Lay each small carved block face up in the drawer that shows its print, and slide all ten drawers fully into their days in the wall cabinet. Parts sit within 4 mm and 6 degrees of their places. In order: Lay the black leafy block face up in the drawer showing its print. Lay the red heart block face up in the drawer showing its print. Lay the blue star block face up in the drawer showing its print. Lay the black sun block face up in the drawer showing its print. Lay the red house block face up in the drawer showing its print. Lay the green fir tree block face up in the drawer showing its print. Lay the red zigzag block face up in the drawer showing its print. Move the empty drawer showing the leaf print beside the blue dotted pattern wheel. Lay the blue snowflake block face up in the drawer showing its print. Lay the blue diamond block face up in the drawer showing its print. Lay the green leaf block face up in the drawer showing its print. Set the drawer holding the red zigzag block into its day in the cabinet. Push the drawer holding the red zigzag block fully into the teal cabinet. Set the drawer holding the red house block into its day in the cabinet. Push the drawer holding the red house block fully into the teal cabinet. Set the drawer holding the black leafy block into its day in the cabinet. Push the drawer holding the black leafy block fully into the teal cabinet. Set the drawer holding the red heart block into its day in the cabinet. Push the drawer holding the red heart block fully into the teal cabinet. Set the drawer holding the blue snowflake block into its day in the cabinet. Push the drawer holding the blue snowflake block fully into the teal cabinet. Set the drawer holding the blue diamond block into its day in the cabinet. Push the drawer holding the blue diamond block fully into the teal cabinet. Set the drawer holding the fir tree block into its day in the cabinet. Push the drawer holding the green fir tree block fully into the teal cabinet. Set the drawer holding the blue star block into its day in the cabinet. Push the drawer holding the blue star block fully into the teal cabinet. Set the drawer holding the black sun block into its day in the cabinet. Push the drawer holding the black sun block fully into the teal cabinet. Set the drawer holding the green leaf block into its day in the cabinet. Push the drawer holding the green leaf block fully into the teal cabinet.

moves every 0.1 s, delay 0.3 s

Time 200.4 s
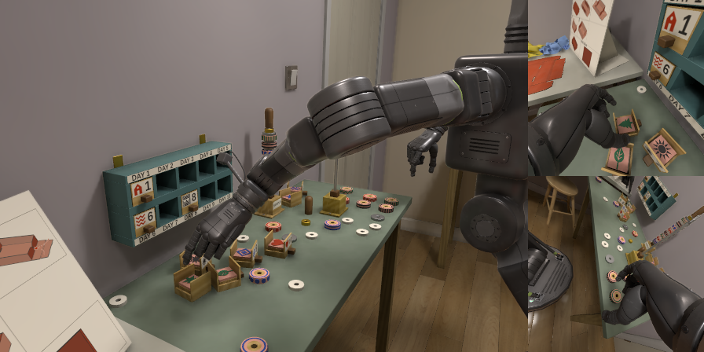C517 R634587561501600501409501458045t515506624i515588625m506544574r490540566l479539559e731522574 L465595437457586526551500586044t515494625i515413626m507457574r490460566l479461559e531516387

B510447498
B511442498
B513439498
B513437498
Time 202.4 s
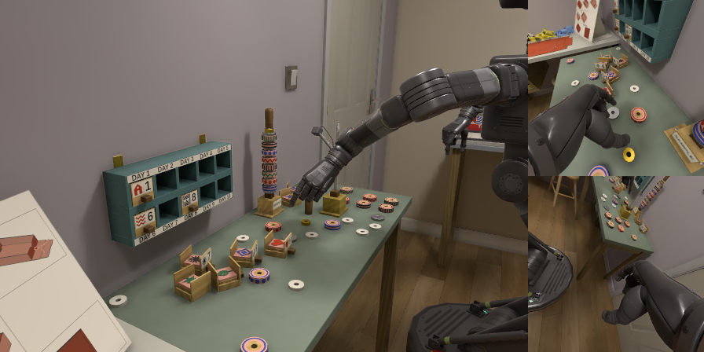C517 R696587635500600500408500460045t515506624i515588625m506544574r490540566l479539559e792522645 L525595514457586527553500585044t515494625i515413626m507457574r490460566l479461559e589516462

L498500490500499500500
L495501477499497499500
L493502463499495499500
L491503456499494499500
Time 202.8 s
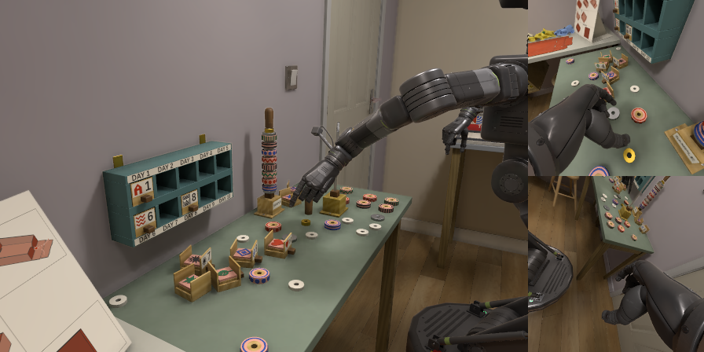C517 R696588635500600500408500460045t515506624i515588625m506544574r490540566l479539559e792522645 L525595513457586526552500585044t515494625i515413626m507457574r490460566l479461559e589516461

L490506452499494499500
L490510454499494498500
L491517457500494498500
L492522461500495499500
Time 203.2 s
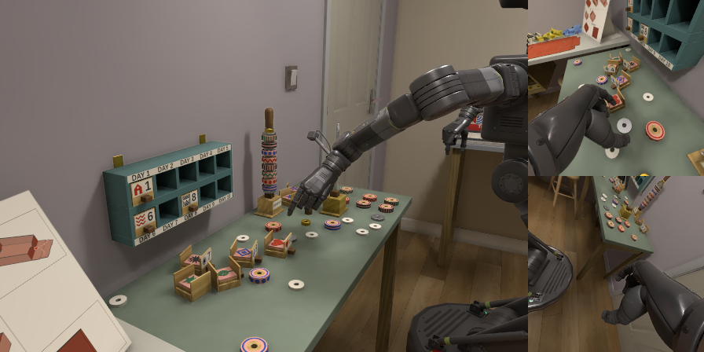C517 R696588635500600500408500460045t515506624i515588625m506544574r490540566l479539559e792522645 L521596496456587522546500589044t515494625i515413626m507457574r490460566l479461559e594514456

L494520471499496500500
L497514483
L499506494
hold
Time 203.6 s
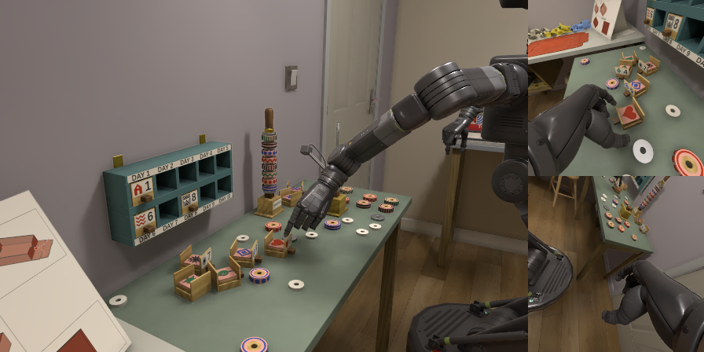C517 R696588635500600500408500460045t515506624i515588625m506544574r490540566l479539559e793522645 L517604480456588519539500592044t515494625i515413626m507457574r490460566l479461560e594513456

L500499501
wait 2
L497507503500499499500
L493516504
L491522505
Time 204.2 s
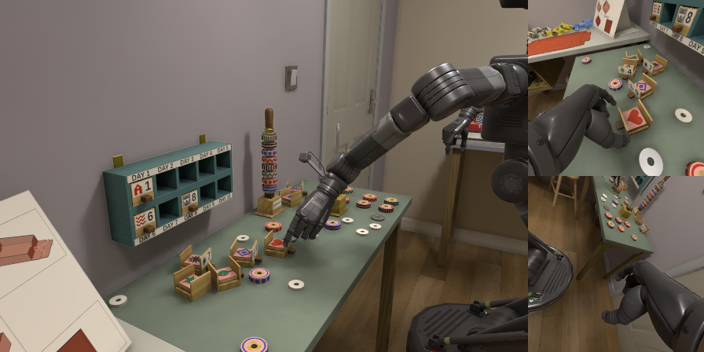C517 R696588635500600500408500460045t515506624i515588625m506544574r490540566l479539559e792522645 L517606478456588518539500592044t515494625i515413626m507457574r490460566l479461560e594513456

L491522504
L493517503
L496510503
L498504502
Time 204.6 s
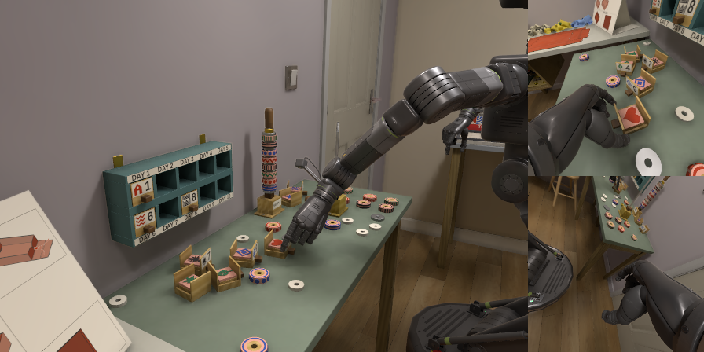C517 R696588635500600500408500460045t515506624i515588625m506544574r490540566l479539559e792522645 L514613479457588518538500592044t515494625i515413626m507457574r490460566l479461560e589517462

hold
hold
hold
hold
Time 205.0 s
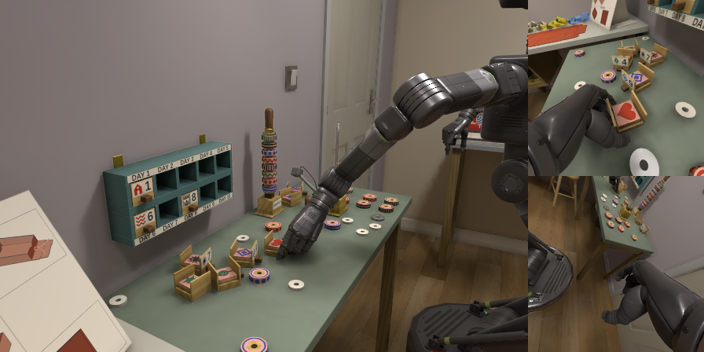C517 R696588635500600500408500460045t515506624i515588625m506544574r490540566l479539559e792522645 L512617480457588518538500593044t515494625i515413626m507457574r490460566l479461560e587519465

Lt500499500i500502500
Lt500493500i500508500
Lt500489500i500511500
Li500510500
Lt499501500i500501500
Lt500493499i501509499m500500499r500500499l500500499
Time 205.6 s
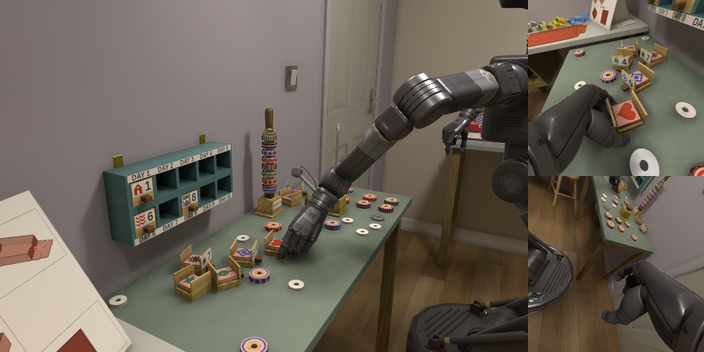C517 R696588635500600500408500460045t515506624i515588625m506544574r490540566l479539559e792522645 L513617480457588518538500592037t516489625i515419626m507457574r490460566l479461560e587519465

Lt500484498i501517497m500500497r500500497l501500497
Lt501477497i502523496
L500497501t501477497m500500497r500500497l501499497
L500487501t501475496i503524496m500500497r500500497l501499497
L499474501m500500497
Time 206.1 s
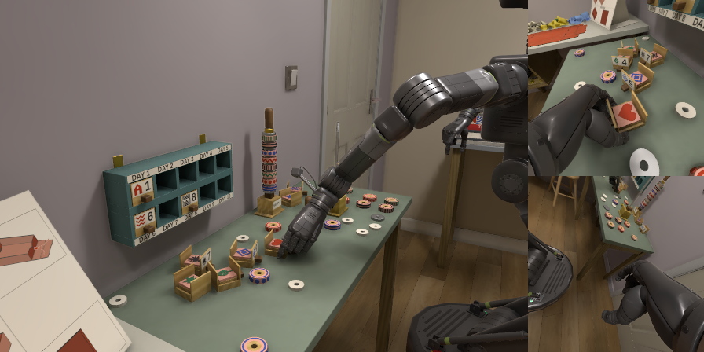C517 R696588635500600500408500460045t515506624i515588625m506544574r490540566l479539559e792522645 L513617480457588518538500593035t516489624i515421625m507456572r490460564l479461558e587519465

L495461502500501501500m500500497r500500497l500500498
L489455505501502502500
L480456508502504504500t502475496i502524495m500500497r500499497l500500498
L472460512502506505500
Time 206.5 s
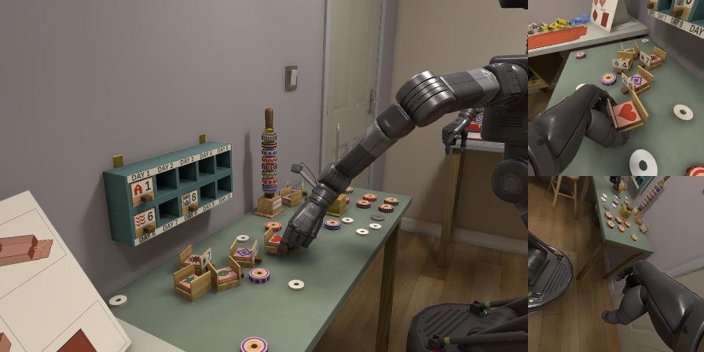C517 R696588635500600500408501460045t515506624i515588625m506544574r490540566l479539559e792522645 L512611480457588518538500592034t515488624i516421626m507456568r490460561l479460554e590516460

L465464514502507506500m500500497r500499498l500499498
L462467515503507506500
L461471517503507506500
L462476518503506505500m500499499r499499499l500499499
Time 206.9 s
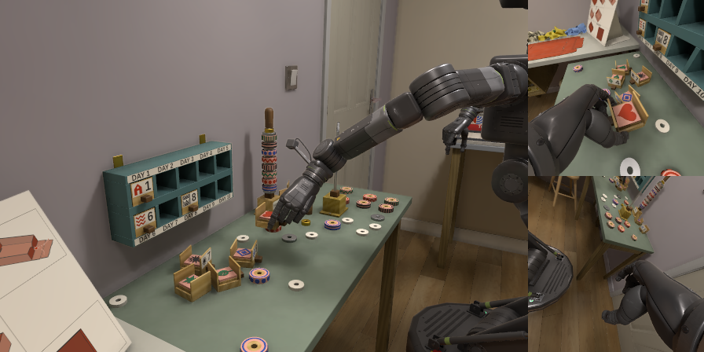C517 R696587635500600500408500460045t515506624i515588625m506544574r490540566l479539559e792522645 L503594483454586523544500590034t515488624i515421626m507456565r490459558l479460552e592514458

L470485515502504504500
L480494512
L491498507
L497499504
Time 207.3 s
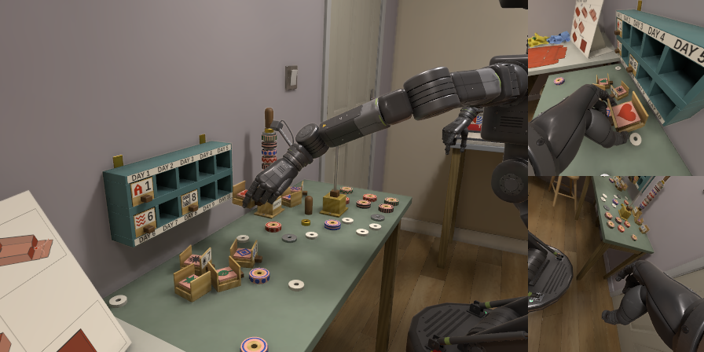C517 R696588635500600500408500460045t515506624i515588625m506544574r490540566l479539559e793522645 L488583490450581531552499586035t515488624i515421626m507456563r490458557l478459551e588516463

L500498500
hold
hold
hold
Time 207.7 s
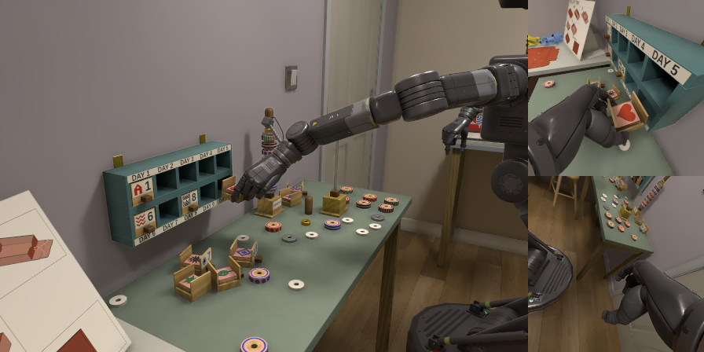C517 R696588635500600500408501460045t515506624i515588625m506544574r490540566l479539559e792522645 L484583492450581531552500585035t515488624i515421626m507455563r490458556l478458551e587516465

hold
Lt503475496r500499499
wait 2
L500498501499500499500
L498498502499500498500
L496498504499500498500
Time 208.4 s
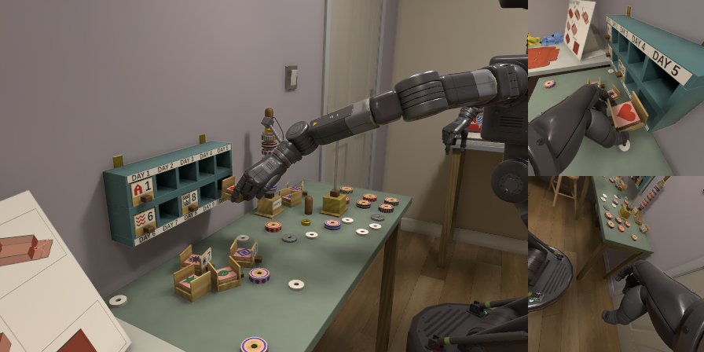C517 R696588635500600500408501460045t515506624i515588625m506544574r490540566l479539559e792522645 L484583492450580531552500585035t516488625i515421626m507455563r490457556l478458550e587516465

L495500505
L495501504
L496501503
L496501503
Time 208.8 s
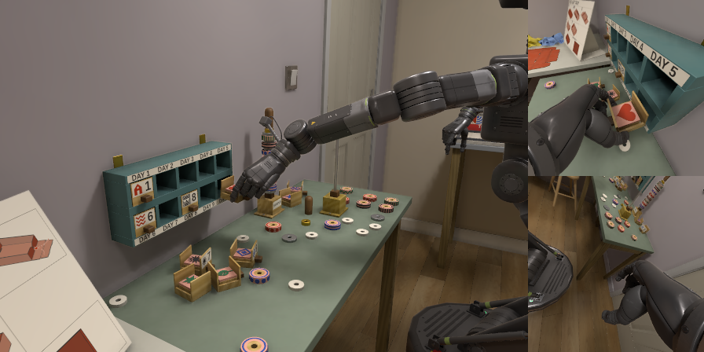C517 R696588635500600500408500460045t515506624i515588625m506544574r490540566l479539559e792522645 L483583493451582530552499585035t516488625i515421626m507455563r490457556l478458550e585517467

L496500504499500499500
L495498504498499497500
L495496504497499496500
L495496504497500496500
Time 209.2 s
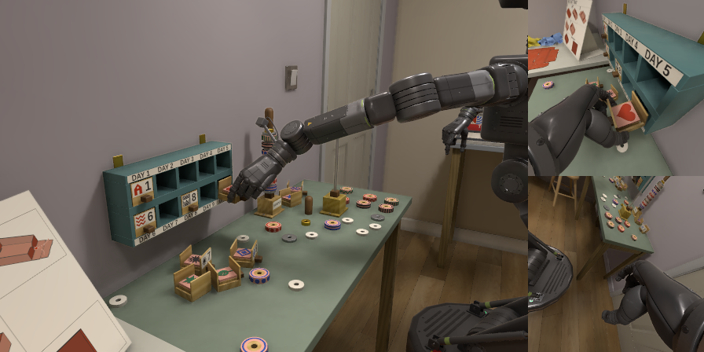C517 R696588635500600500408500460045t515506624i515588625m506544574r490540566l479539559e792522645 L481584494452582530552499585035t516488625i515421626m507455563r490457556l478458550e584518469

L495496504498500497500e494498510
L495497504499500498500
L495497504499500499500
L496499504499500499500
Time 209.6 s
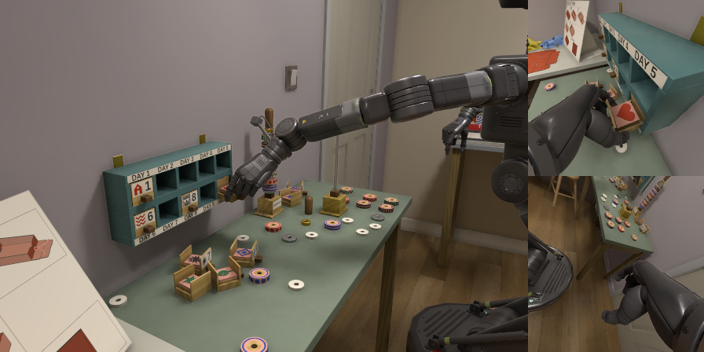C517 R696588635500600500408500460045t515506624i515588625m506544574r490540566l479539559e792522645 L479583495456586527552500585035t516488625i515421626m507455563r490457556l478458550e582518473

L495498504499500499500
L495498504
L495498504499500499500
L495498504
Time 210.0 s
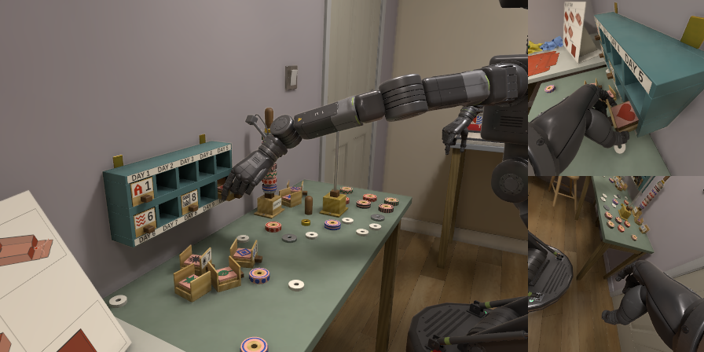C517 R696588635500600500408501460045t515506624i515588625m506544574r490540566l479539559e792522645 L477583496457587526552500585035t516488625i515421626m507455563r490457556l478458550e580519477

L497498503
hold
hold
Lt502478497i502520496
